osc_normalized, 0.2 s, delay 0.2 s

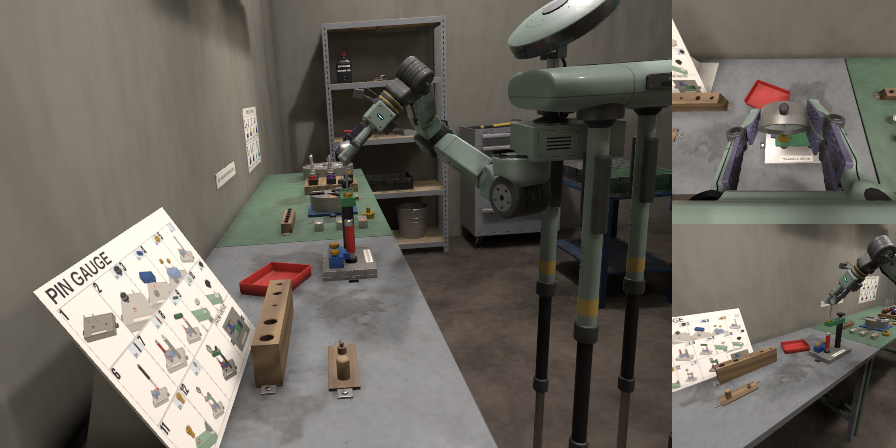R 654 28 306, 71 6 -70, 8 -100 -1, 55. Base. Camera 585 1281 446, 8 -97 -25, -100 -7 -7

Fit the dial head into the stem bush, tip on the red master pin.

[-0.001, 0.002, -0.107, 0.000, 0.000, 0.000, 0.24, 0.000, 0.000, 0.000]
